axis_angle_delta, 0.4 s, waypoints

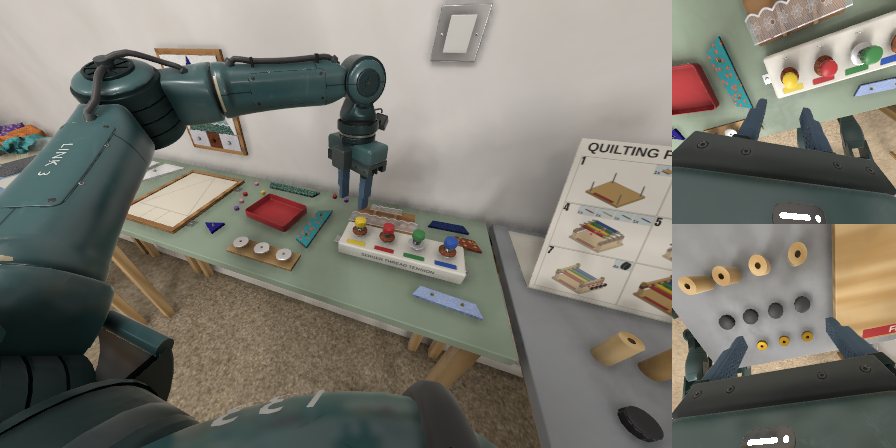R 314 -475 141, 0 0 -100, 0 -100 0, 110. L 496 136 150, -1 0 -100, -50 -86 0, 47. Base. Head 21 40. Camera 109 30 406, 72 27 -64, 35 -94 0

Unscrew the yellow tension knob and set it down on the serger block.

right position: 0.0 0.0 0.0
left position: 1.7 -1.8 -6.2; rotation: -0.02 -0.03 -1.00 17.8; gripper: 4.6
base: 0.0 0.0 0.0
